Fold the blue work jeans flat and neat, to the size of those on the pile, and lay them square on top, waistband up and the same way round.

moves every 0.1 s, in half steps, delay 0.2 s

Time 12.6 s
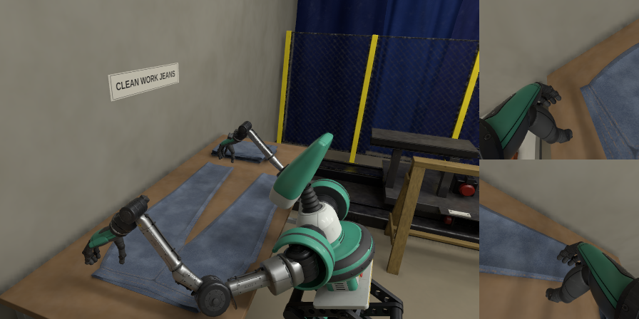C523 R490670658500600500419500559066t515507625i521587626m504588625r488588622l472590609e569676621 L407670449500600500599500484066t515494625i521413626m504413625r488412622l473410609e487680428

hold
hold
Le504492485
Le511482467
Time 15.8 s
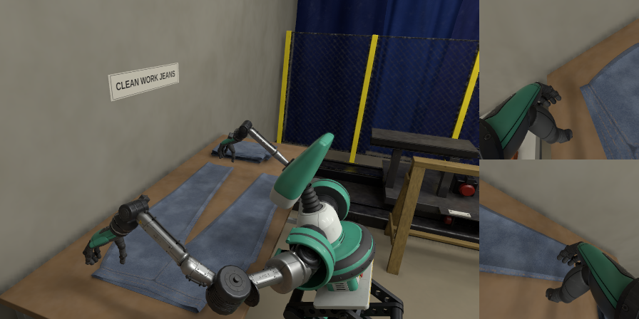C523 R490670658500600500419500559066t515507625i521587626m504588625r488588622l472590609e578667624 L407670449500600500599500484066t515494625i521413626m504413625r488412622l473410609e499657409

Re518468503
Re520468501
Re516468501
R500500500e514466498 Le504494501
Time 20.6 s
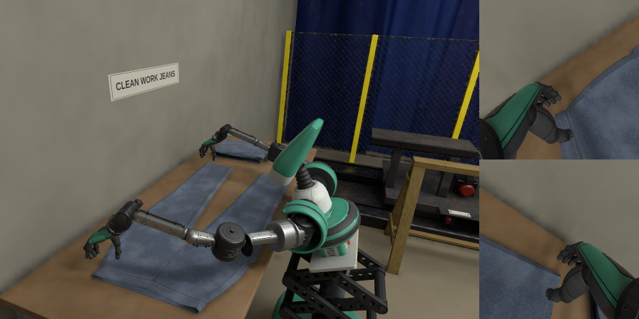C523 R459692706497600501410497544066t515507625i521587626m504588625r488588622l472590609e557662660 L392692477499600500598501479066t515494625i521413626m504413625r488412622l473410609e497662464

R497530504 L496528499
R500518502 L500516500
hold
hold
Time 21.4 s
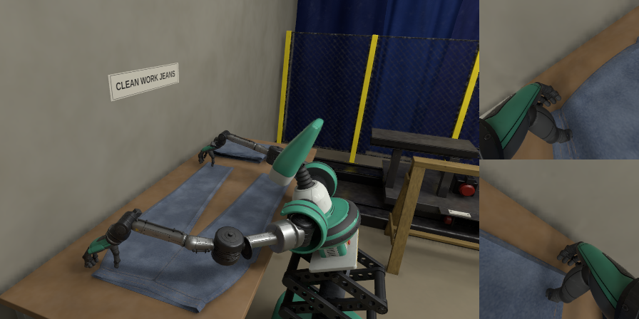C523 R458699707497600502410497544066t515507625i521587626m504588625r488588622l472590609e556665660 L390699477498600500598502480066t515494625i521413626m504413625r488412622l473410609e497665463

R500500498 L500500500
R500504498 L500504500
R502508500 L500508500
R502510500e505498505 L502510498e503498494
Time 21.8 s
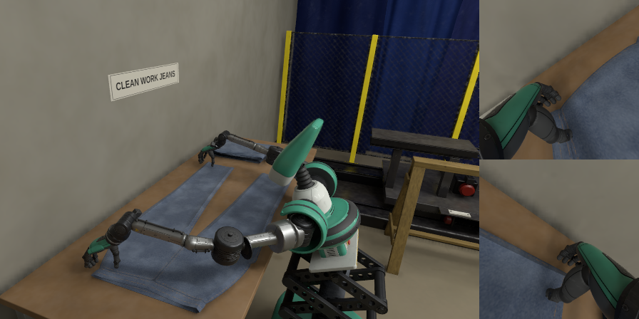C523 R458699707497600501410497544066t515507625i521587626m504588625r488588622l472590609e556665660 L390699477498600500598502480066t515494625i521413626m504413625r488412622l473410609e497665463

R502508500 L502508498
R502508500 L502506500
R500510502t500499500 L500506502
R500510502t500498500
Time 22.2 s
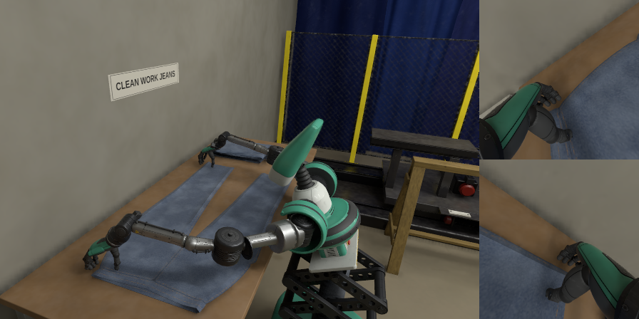C523 R458701707497600501410497544065t515507624i521587626m504588625r488588622l472590609e557665660 L390701477498600500598502480066t515494625i521413626m504413625r488412622l473410609e497665462

hold
hold
L500504500
Rt500497500 L500508500
R500508502
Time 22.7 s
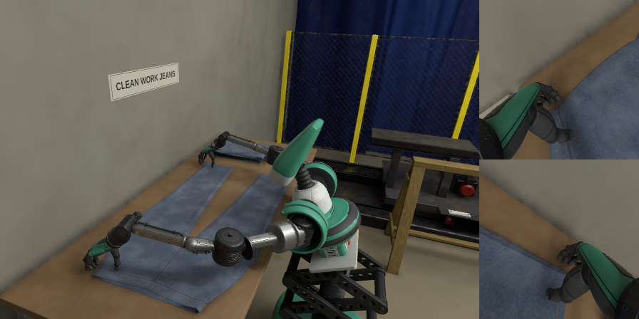C523 R458701707497600501410497544065t515507624i521587626m504588625r488588622l472590609e556665660 L391702477498600500598502479066t515494624i521413626m504413625r488412622l473410609e497665463

Rt500501500i500498500m500497500r500497500l500498500 Lt500498500i500502500m500502500r500502500l500502500
Rt500504500i500499500m500499500r500494500l500495500 L498506500t500496500i500501500m500501500r500506500l500506500
Rt501512500i500495500m500497500l500495500 Lt501487500i500505500m500503500
Rt500503500i500500499m500499500r500498500l500499500 Lt500497500i500500499m500501500r500502500l500501500
Rt500499500i500500499r500502500l500503500 Lt501489500i500505500m500503500r500503500l500502500
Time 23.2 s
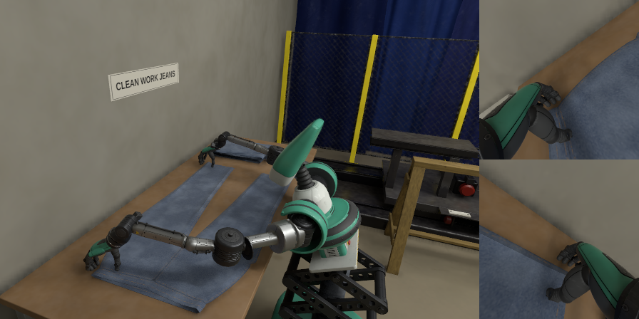C523 R458701707497600501410497544063t515508624i521586626m504586625r488584622l472586609e556665660 L391702477499600500598501480063t515493624i521414626m504414625r488416622l473415609e497665463

Ri500501500l500503500 Lt500501500i500499500m500499500r500497500l500497500
Rt500501500i500498500m500498500r499500500l500499500 Li500501500m500502500r500499500l500499500
Rt500505500i500497500m500499500r500495500l500494500 Lt500495500i500502500r500504500l500504500
Rt500502500m500498500r500498500l500498500 Lt500498500i500502500r500502500l500503500
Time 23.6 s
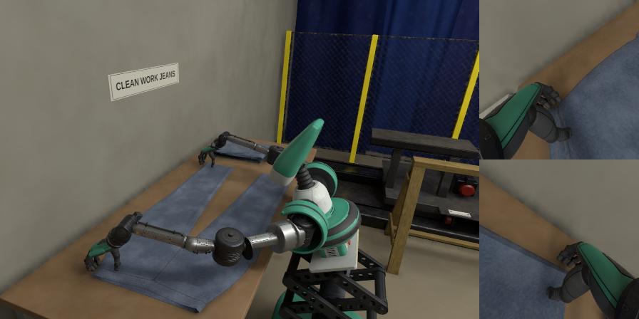C523 R458701707497600501410497544061t515510624i521585625m504585625r488585622l472587609e556665660 L391702477499600500598501480060t515491625i521417626m504416625r488417622l473414609e497665463

Rt500506500i500497500r500495500l500496500 Lt500494500i500503500m500501500r500504500l500504500
Rt501517499i500492500m500495499l500497500 Lt501480498i500509499m500505499r500503500l500503500
Rt500504500i500498500m500499500r500498500l500498500 Lt500496500i500501500m500502500r500499500l500499500
Rt501514499i500494500m500496500r500496500l500496500 Lt501487499i500506500m500504500r500504500l500503500
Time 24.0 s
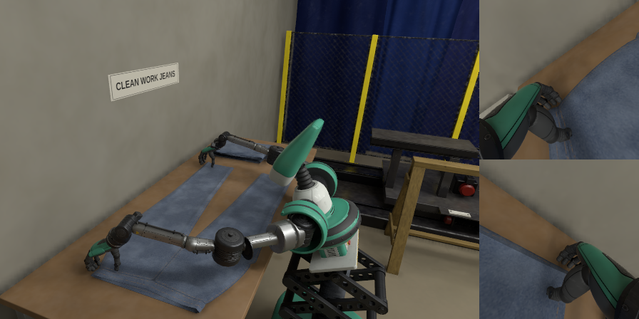C523 R458701707497600501410497544057t515511624i521581625m504583625r487580622l472582609e557665660 L391702477499600500598501480057t515491624i521420625m504418625r488420622l473418609e497665463

Rt499496500i500503500m500500501r500502500l500503500 Lt499502500i500495500m500499500r500498500l500497500
Rt499498500i500501500m500498500r500501500l500501500 Lt499500500i500499500m499500500r500501500l500501500
Lm500501500r500499500l500499500
Rt499497501 Lt499499500
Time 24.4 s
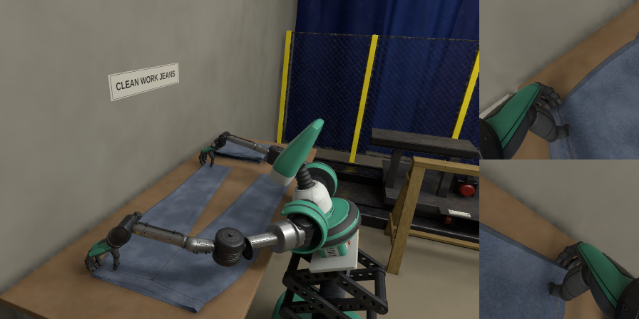C523 R458701707497600501410497544047t516517624i521578625m504580626r487579622l472582610e557665660 L391702477499600500598501480050t515486624i521422625m504420625r488421622l473418609e497665463

Rt499500501i500498500m500497500r500498500l500499500 Lt500494500i500503500m500501500r500504500l500504500
Rt499503500m500499500r500494500l500494500 Lt501482498i500508499m500503499r500505500l500505500
Rt500511498i500494499m500497499 Lt502471494i500514498m500506499r500505500l500505500
Rt499502500i500499500m500499500r500497500l500497500 Lt502470493i500513498m500508499r500504500l500504500
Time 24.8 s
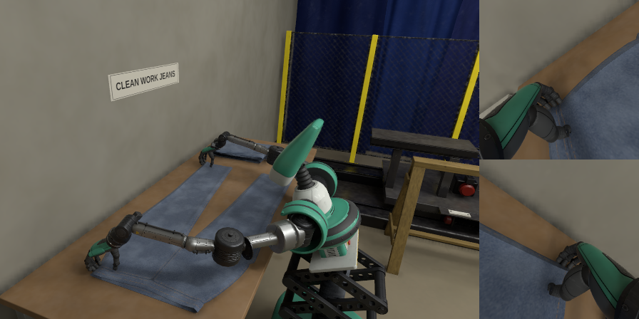C523 R458701707497600501410497544045t516517624i521577625m504577625r487577622l472579609e557665660 L391702477499600500598501480045t516484624i521425625m504422625r488424622l473422609e497665463

Rt500506499i500498500m500498500r500497500l500497500 Lt501484496m500507500r500506500l500506500
Rt500509499i500497500m500497500 Lt499500501m500505500r500507500l500507500
Rt500507499i500497500r500497500 Lt498507503i500501500m500503500r500507500l500507500
Rt500507499i500497500m500497500r500498500l500498500 Lt498508503i500499501m500502500r500505500l500505500
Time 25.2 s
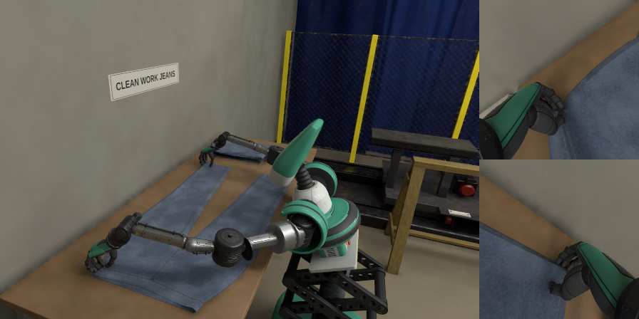C523 R458701707497600501410497544038t516521624i521574625m504575625r487572622l472574609e557665660 L390703477498600500598502479009t517458619i521437623m504431624r488431622l472429609e497665462

Rt499507499i500497500m500497500r500497500l500497500 Lt499509503i500497502m500500501r500501500l500501500
Rt499504500i500498500m500498500 Lt499513503i500492502m500496501r500494500l500494500
Rt499502500r500497500l501497500 Lt499516503i500490501m500494501r500491500l500490500
Rt499500500m500499500 Lt499516502i500491500r500492500
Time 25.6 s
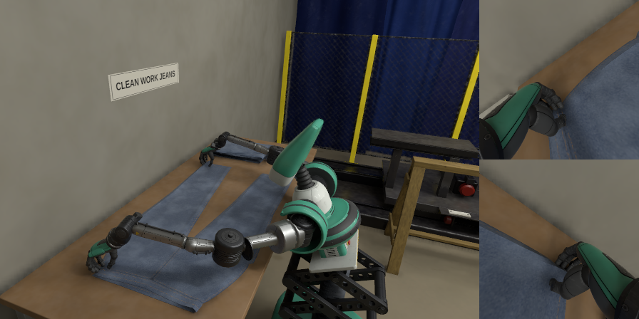C523 R458701707497600501410497544029t516527623i521570625m504571625r487569622l472571609e557665660 L390702477498600500598502479018t516466622i521435625m504431625r488433622l472432609e497665462

Rt499499500r500498500l500498500 Lt499514501i500495500
Ri500501500 Lt500513501i500498500
Rt499498501 Lt500511501
Lt500504501i500502500m500502500r500502500l500502500
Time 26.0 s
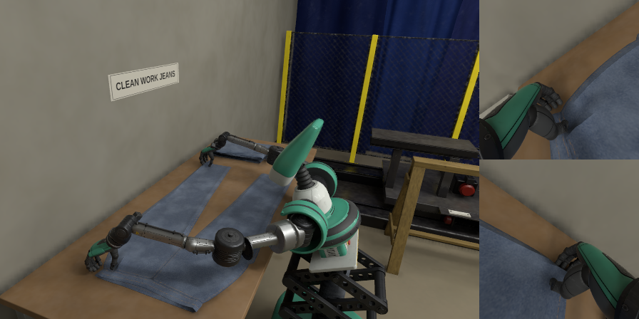C523 R458701707497600501410497544030t516526623i521570625m504571625r487567622l472569610e557665660 L390702477498600500598502480037t515478624i521426625m504426625r488426622l472424609e497665463

Rt499498501m500501500r500501500l500501500 Lt500497500m500501500r500506500l500506500
Rt499497501r500504500l500504500 Lt501487498i500506499m500503499
Rt499496501r500505500l500505500 Lt500498500i500501500m500501500r500502500l500501500
Rt499498501i500499501m500498501r500502500l500502500 Lt501491498i500505499m500504499r500503500l500503500
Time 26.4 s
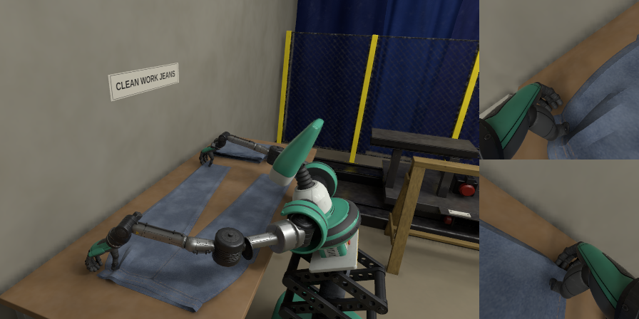C523 R458701707497600501410497544030t516526624i521571625m504571625r487568622l472570610e557665660 L391702477499600500598501480034t515477624i521428625m504428625r488430622l472429609e497665463

Rt499502500i500499500m500499500r500497500l500497500 Lt500503501i500500501m500501500r500499500l500499500
Rt500510498i500495499m500497499 Lt500497500i500502500m500501500r500503500l500503500
Rt500516496i500491498m500496498r500496500l501496500 Lt501488497i500507498m500503499l500503500
Rt500511497i500495499m500497499 Lt499504501i500499500m500500501r500498500l500499500
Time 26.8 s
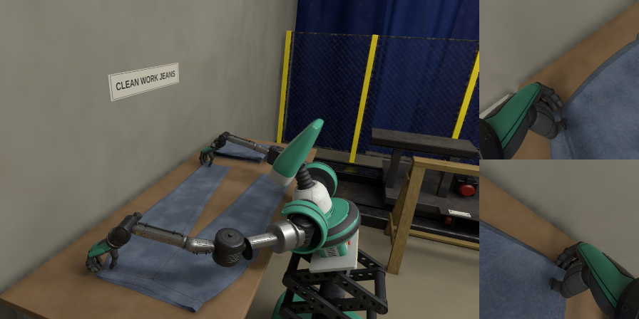C523 R458701707497600501410497544027t516527624i521570625m504570625r487568622l472570610e557665660 L391702477498600500598502480027t516472623i521431625m504430625r488431622l472429609e497665462

Rt499504499m500499500r500498500l500498500 Lt499508502i500497501
Rt498497501i500501501m500500501r500497500l500498500 Lt499513504
Ri500501501 Lt499506502i500501500m500502500r500501500l500501500
Rl500498500 Lt501496499i500504499m500503499r500507500l500506500
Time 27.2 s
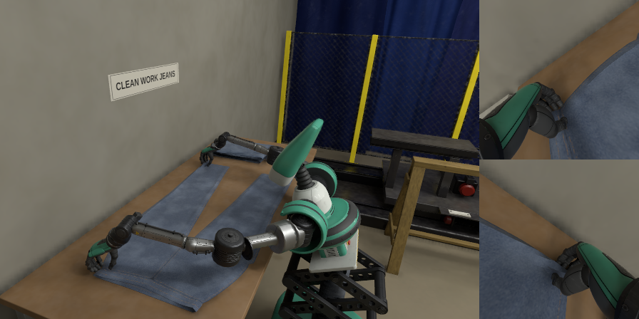C523 R458701707497600501410497544015t517537622i521565624m504567624r487565622l472567610e557665660 L390702477498600500598502480027t515472624i521430625m504430626r488430622l472429609e497665462

Rt498497501m500499500r500499500 Lt500501500i500502500m500502500r500502500l500501500
Rt499502500i500498499m500498499r500499500 Lt500501500r500503500l500502500
Rt500508498i500494498m500496499l500499500 Lt500494499i500501500m500502500r500503500l500502500
Rt500510497i500494498m500496499 Lt500501501i500501500r500501500l500501500
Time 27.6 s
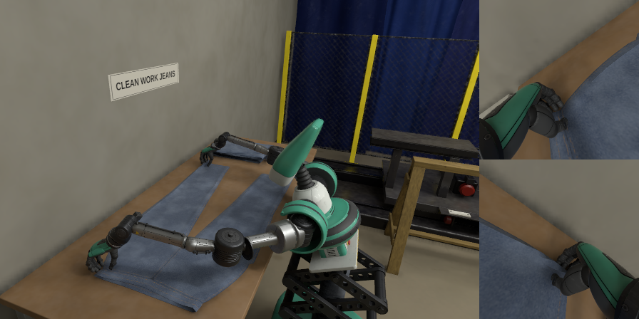C523 R458701707497600501410497544015t517536622i521565625m504566625r487563622l472565610e557665660 L391702477498600500598502480024t515471624i521433625m504433626r488433622l472432610e497665462

Rr500499500 Lt500496499i500503499m500503499r500503500l501504500
Rt499503499i500498500m500499500r500498500l500498500 Lt501487496i500509498m500505498r500503500l501504500
Rt498499501i500500501m500500501 Lt500501500i500499500m500501500r500500499l500500499
Rt499505499i500496500m500498500 Lt501493499i500503500m500502500r500502500l500501500
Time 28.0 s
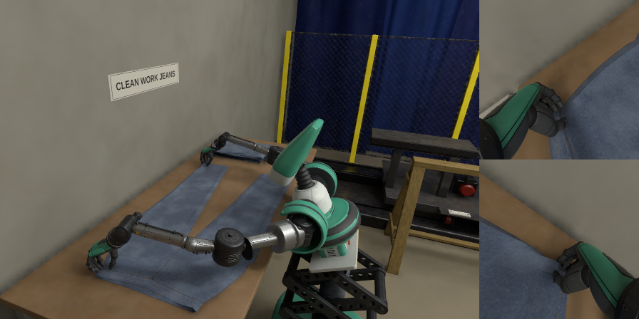C523 R458702707497600501410497544006t517542621i521561624m504563624r487562622l472564610e557665660 L391702477499600500598501480015t515466623i521437624m504436624r488437622l473436610e497665462

Rt500509497i499494498m500497499r500499500l500499500 Lt502484495i500508498m500505499r500502500l500501500
Rt500512496i499492498m500496499r500498500l500498500 Lt504472487i499516494m500509496l500503500
Rt500514494i499491497m500495499 Lt504472485i499516493m500510496r500503500l500503500
Rr500498500 Lt502484492i499511496m500507498r500503500l500504500
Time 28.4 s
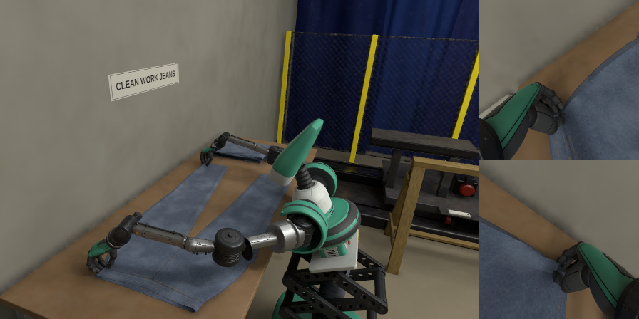C523 R458701707497600501410497544004t517543621i520561624m504561624r487560622l472562610e557665660 L390703477498600500598502479000t517452619i521443623m504440624r488439622l473437609e497665462

Rt502523488i500485494m500492497r500498500l500498500 Lt502487493i500513495m500504499r500503500
Li500514495m501503499r500503500l500503500
Rt502522489 Lt499518508i500499502m500495503r500499500l500498500
Rr500499500 Lt500508505i499499500m500497502r500501500l500501500
